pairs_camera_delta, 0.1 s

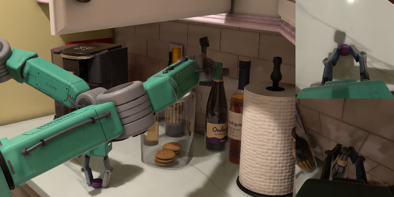R 225 -85 1359, 47 -2 88, 88 13 -47, 20. L -135 221 1176, 1 96 28, -96 -7 26, 30. Base. Camera 560, -1 -96 -28

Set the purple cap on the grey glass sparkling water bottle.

R: position x=+0 y=+0 z=+0 rotation rx=+0.1 ry=+0.1 rz=+0.0 grip=-20 | L: position x=+0 y=+1 z=+0 grip=-10 | base forward=+0 left=+0 turn_left=+0.0
